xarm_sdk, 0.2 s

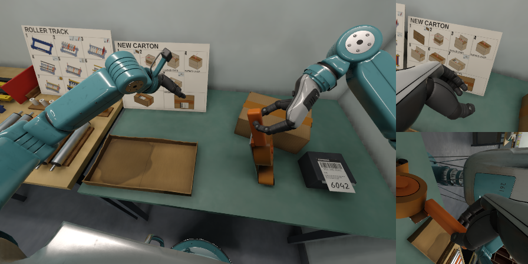R 463 -86 257, 15 72 -68, -98 2 -20, 16, tips 15 30 124, 19 63 126, 4 60 124. L 573 171 223, 30 -61 -73, -76 -62 21, 30, tips 15 -24 125, 21 -69 125, 4 -69 125. Base. Head 12 52. Camera 150 16 574, 60 13 -79, 21 -98 0
right.set_servo_cartesian([463.4, -85.9, 256.7, -163.4, 44.6, -79.1])
right.set_gripper_position(146)
right.move_thumb(14.9, 30.2, 124.2)
right.move_index(18.8, 63.2, 125.6)
right.move_middle(4.3, 60.0, 123.7)
left.set_servo_cartesian([573.0, 170.9, 222.8, 164.1, -40.7, -40.1])
left.set_gripper_position(263)
left.move_thumb(15.1, -24.4, 124.6)
left.move_index(21.2, -69.3, 125.5)
left.move_middle(4.1, -68.9, 125.4)
base.move(0.0, 0.0, 0.0)
head.move(12.0, 52.0)

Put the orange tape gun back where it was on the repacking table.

right.set_servo_cartesian([459.2, -52.0, 242.5, -165.5, 38.6, -76.5])
right.set_gripper_position(12)
right.move_thumb(15.0, 56.3, 114.2)
right.move_index(19.9, 42.3, 117.6)
right.move_middle(4.6, 54.5, 121.7)
left.set_servo_cartesian([572.7, 170.9, 222.8, 164.0, -40.7, -40.1])
left.set_gripper_position(259)
left.move_thumb(15.2, -24.4, 124.6)
left.move_middle(4.0, -69.1, 125.5)
head.move(11.9, 52.0)
